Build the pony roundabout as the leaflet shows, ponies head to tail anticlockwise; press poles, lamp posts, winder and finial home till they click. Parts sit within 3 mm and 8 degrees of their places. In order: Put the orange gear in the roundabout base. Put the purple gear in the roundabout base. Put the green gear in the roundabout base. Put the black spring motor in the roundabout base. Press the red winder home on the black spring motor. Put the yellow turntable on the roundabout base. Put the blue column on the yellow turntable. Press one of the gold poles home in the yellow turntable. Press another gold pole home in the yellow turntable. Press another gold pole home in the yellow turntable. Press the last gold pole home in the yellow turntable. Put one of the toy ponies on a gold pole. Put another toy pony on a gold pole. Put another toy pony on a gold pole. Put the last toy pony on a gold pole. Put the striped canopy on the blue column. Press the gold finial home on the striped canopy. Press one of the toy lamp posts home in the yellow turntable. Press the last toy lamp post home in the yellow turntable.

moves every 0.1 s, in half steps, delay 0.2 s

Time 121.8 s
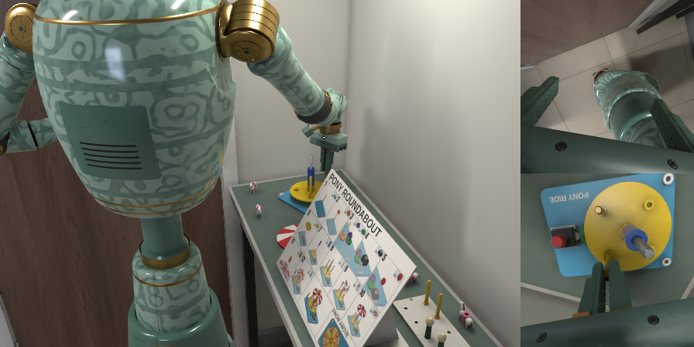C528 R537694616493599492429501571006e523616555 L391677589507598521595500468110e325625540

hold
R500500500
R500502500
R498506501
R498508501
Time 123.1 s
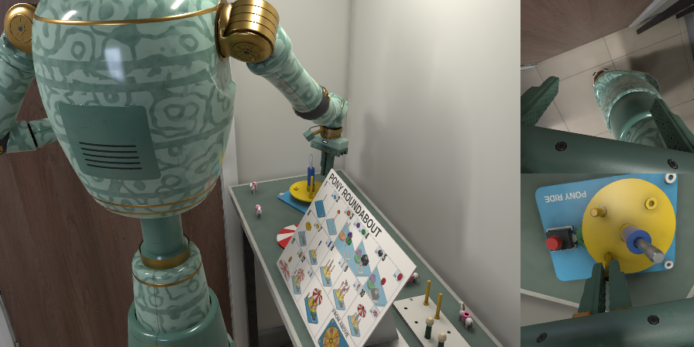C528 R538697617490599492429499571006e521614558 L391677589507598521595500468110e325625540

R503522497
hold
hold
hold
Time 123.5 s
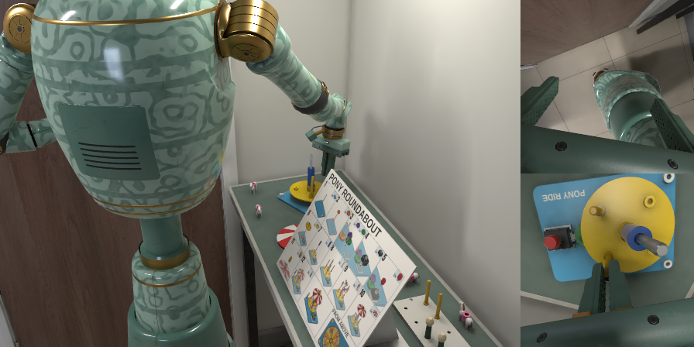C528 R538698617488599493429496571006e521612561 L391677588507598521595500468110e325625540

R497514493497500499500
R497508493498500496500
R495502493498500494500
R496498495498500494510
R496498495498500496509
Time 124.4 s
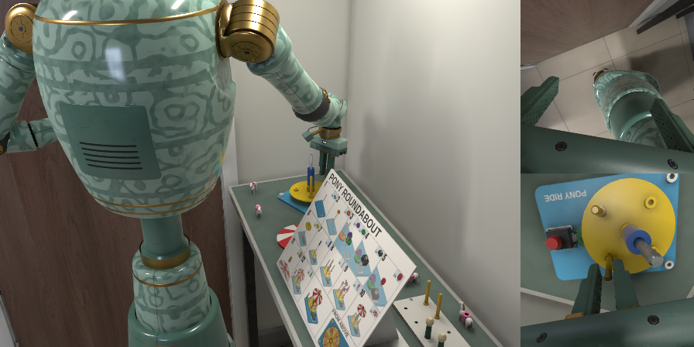C528 R537698617492599492429500570015e521615557 L391677589507598521595500468110e325625540

R500492500
R500484500
R503466501
R504450500500502500500
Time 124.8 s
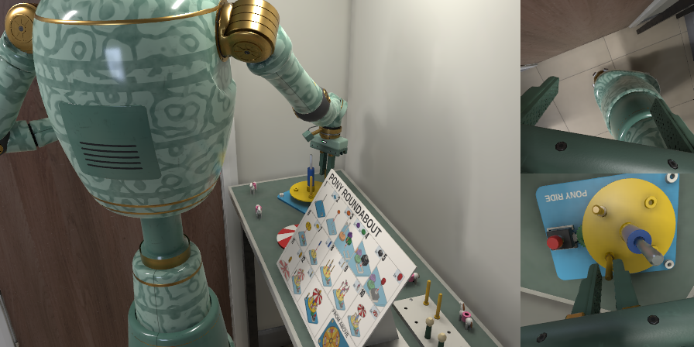C528 R537697617492599492429500571015e522615557 L391677589507598521595500468110e325625540

R510452487498508501500
R514466468498516501500
R521494443499526503500
R526522424497536503500
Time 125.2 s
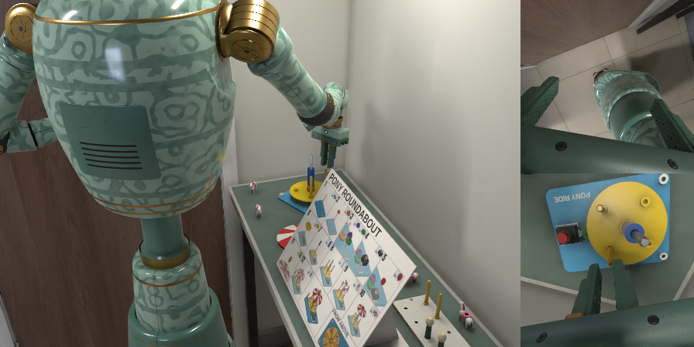C528 R539688616492599492431500572015e524617552 L391677589507598521595500468110e325625540

R529534411497540503500
R530534409498540505500
R528530408498540505500
R527526406497540503500
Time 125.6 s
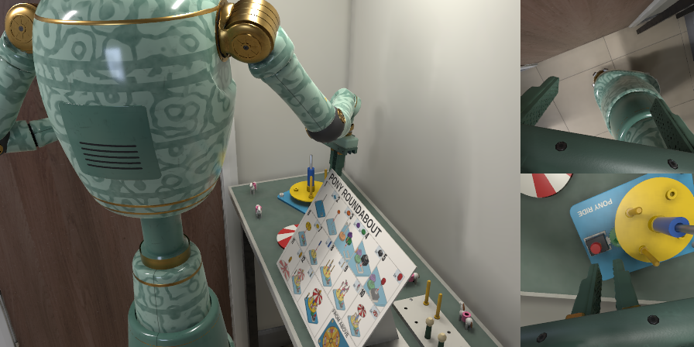C528 R544691601488599494451500587015e529622536 L391677589507598521595500468110e325625540

R528520403499538503500
R527514401500538504503
R524506398500538504500
R523500396500536504500
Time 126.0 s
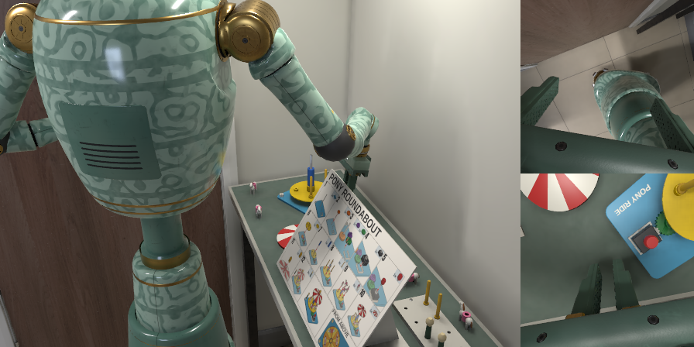C528 R550696580484599497479500598015e532625517 L391677589507598521595500468110e325625540

R523494396500534504500
R521490397500534504500
R523486396500536504500
R523486396500536504503
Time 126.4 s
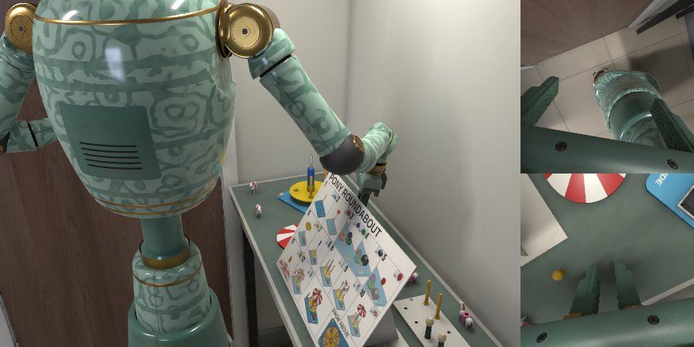C528 R555697557480598502508499600018e533622495 L391677589507598521595500468110e325625540

R521488397500536504500e475478428
R522490399501536506504
R525492402502536506500
R530494402502538504500
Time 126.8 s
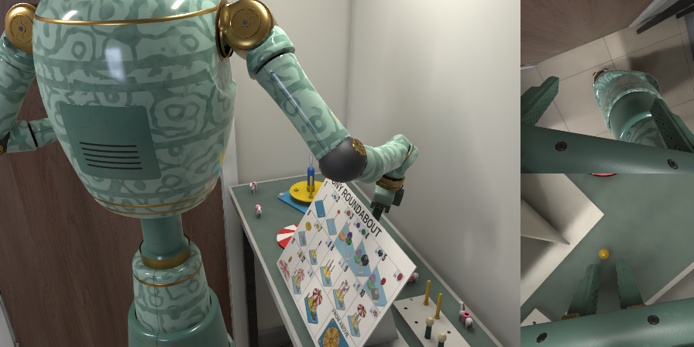C528 R560694534478597509535500594021e529616476 L391677589507598521595500468110e325625540

R537498404502538504500
R542498406502538504500
R548498410502536504500e494492485
R556498413502536504500
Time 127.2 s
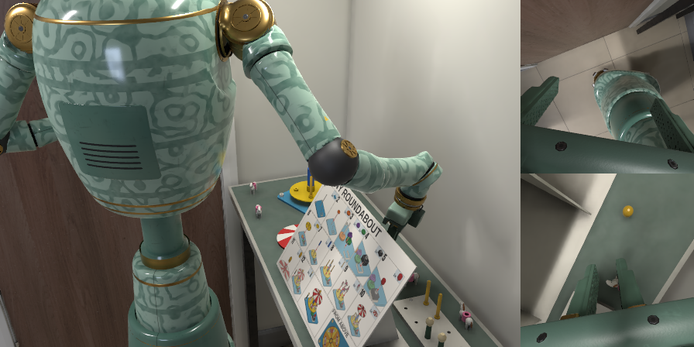C528 R567692512479596517560500580022e524611465 L391677589507598521595500468110e325625540

R559500416501534502500
R558500423502532499500
R541500443500524500500
R525500467500514500500
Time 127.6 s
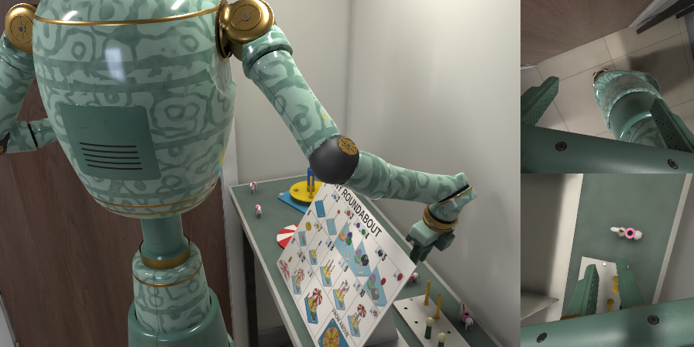C528 R579692492481595524580500560022e525609464 L391677589507598521595500468110e325625540

R512500488
hold
R500500500
hold
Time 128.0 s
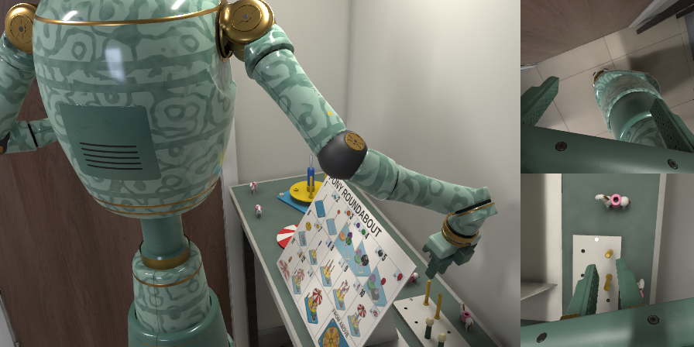C528 R585692484484595527587500549022e529608466 L391677589507598521595500468110e325625540

hold
hold
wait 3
R497506503
R496516506
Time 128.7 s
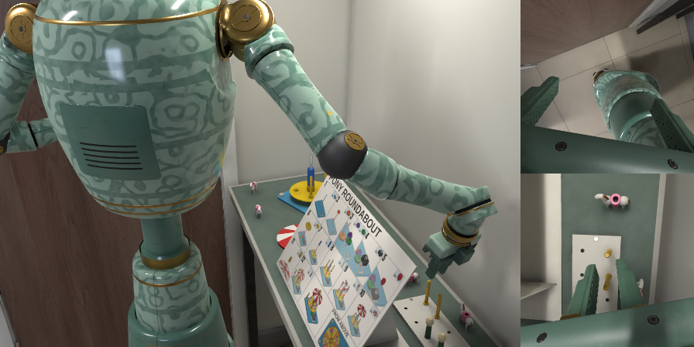C528 R585692484485595527587500550022e529608466 L391677589507598521595500468110e325625540

R496530511
R495542513498500501494
R494540511
R493532509
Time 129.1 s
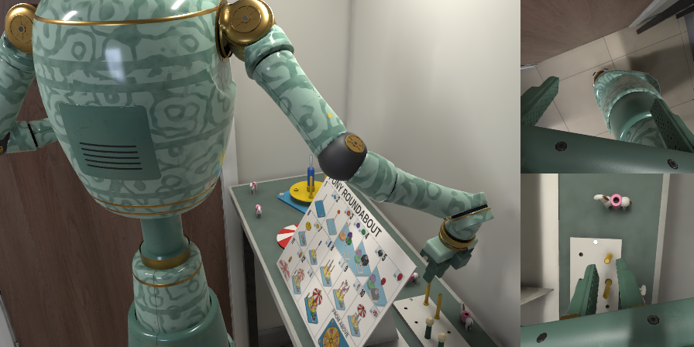C528 R584697485484595527587500550022e529610468 L391677589507598521595500468110e325625540

R495522504
R497512503
hold
hold
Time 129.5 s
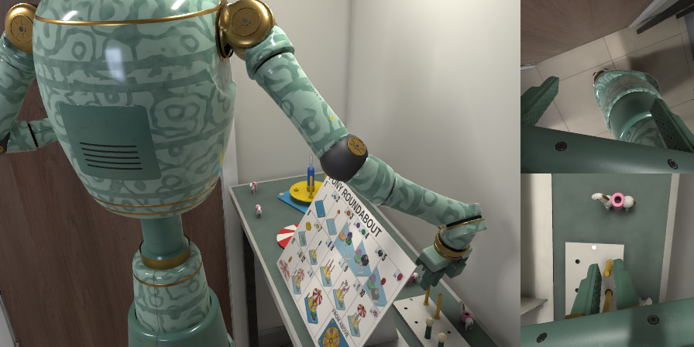C528 R583703487484595526587501550016e530613473 L391677589507598521595500468110e325625540

R500500500500500500484
hold
R500498500
hold
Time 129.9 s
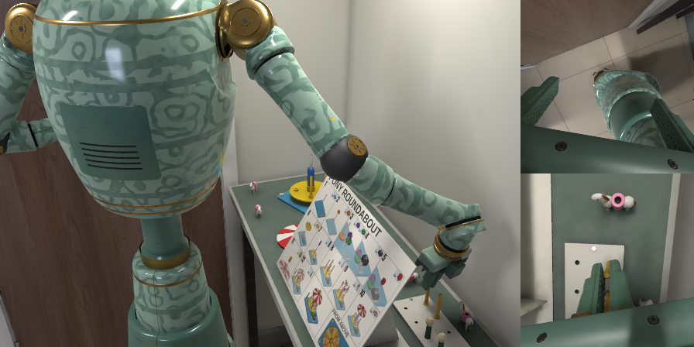C528 R583704487484595526587501550007e530613474 L391677589507598521595500468110e325625540

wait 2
R500496500
R500488500
R498472501
R494456507
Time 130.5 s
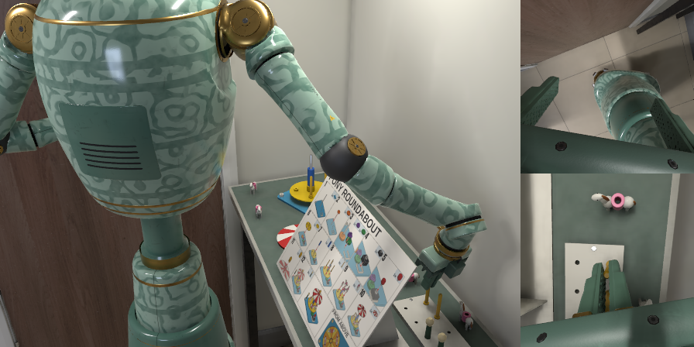C528 R583703487484595526587501550006e530613473 L391677589507598521595500468110e325625540

R479448527503498501500
R463448551503496501500
R453454577503494501500
R450460596503492503500e481498486
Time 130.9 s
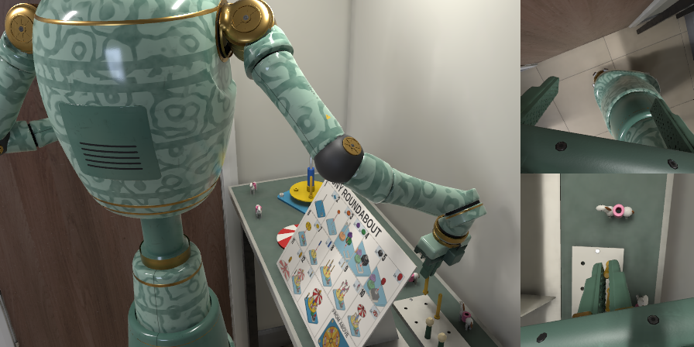C528 R581695490484595526586500550006e526610466 L391677589507598521595500468110e325625540

R452466606503492503500e494504502
R455472609502492504500e508504509
R460474609501492502500e519506518
R461474612503492501500e525508528
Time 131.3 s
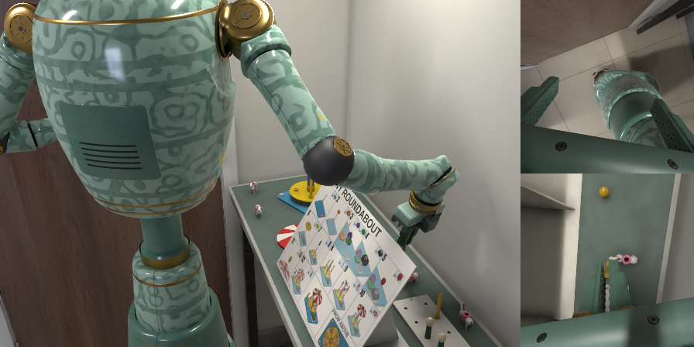C528 R571686509483595527584500555006e522608461 L391677589507598521595500468110e325625540

R464476614503492501500e534510538
R466478613501492502500e538512547
R466478613500492500500e539512555
R467478615500492500500e540512563
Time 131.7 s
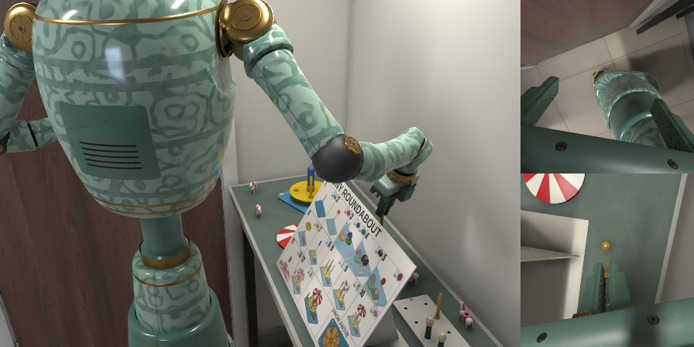C528 R563680534480594526580500560006e527610467 L391677589507598521595500468110e325625540

R468478614503492501500e539514570
R470478613503494501500e536514578
R470480613501494502500e528514586
R470482613500494500500e521514593
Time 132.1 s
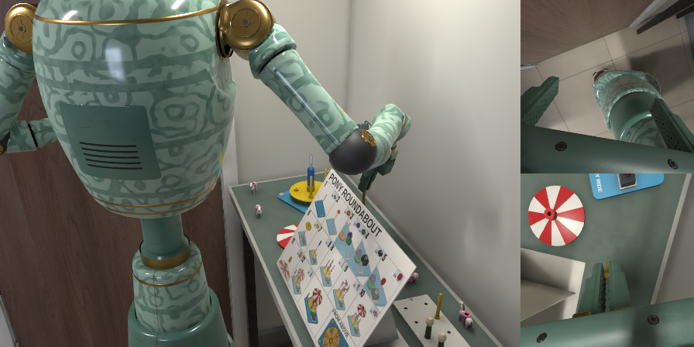C528 R555676559478594525576501564006e536613481 L391677589507598521595500468110e325625540

R468484614502494499500e511516597
R468484614503494501500e502518601
R468486612503494501500e492516608
R466490613502494499500e482512610
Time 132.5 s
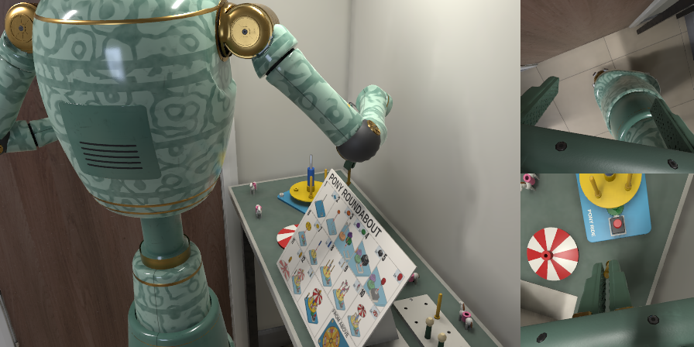C528 R549672584477594524573501568006e541616501 L391677589507598521595501468110e325625540

R464498614502494499500e472510612
R461506611500496500500e463506612
R454520600
R451538589501500497500
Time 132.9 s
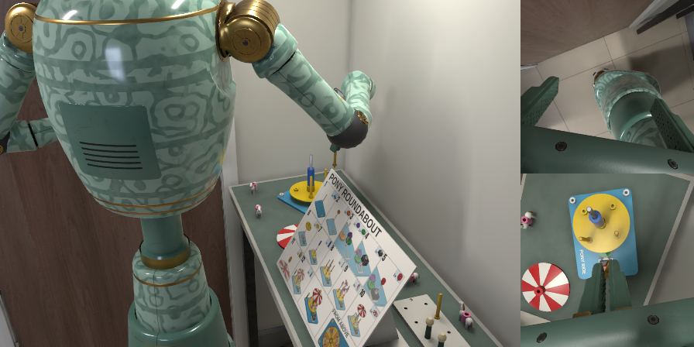C528 R541670609475594523570501572006e538619526 L391677589507598521595501468110e325625540

R450560565500502496500
R452576540498504496500
R466576517
R482566503
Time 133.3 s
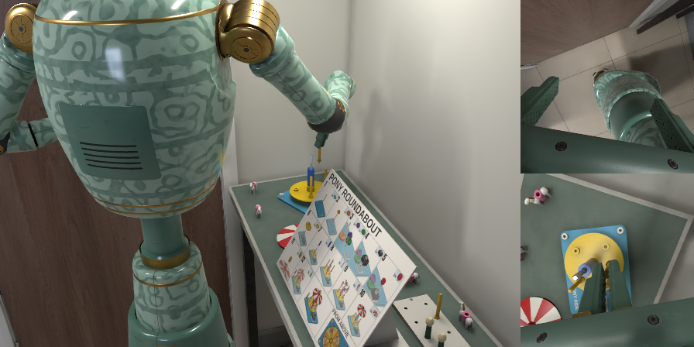C528 R531678628476595522570501572006e528619546 L391677589507598521595500468110e325625540

R493544499
R497522497
hold
hold
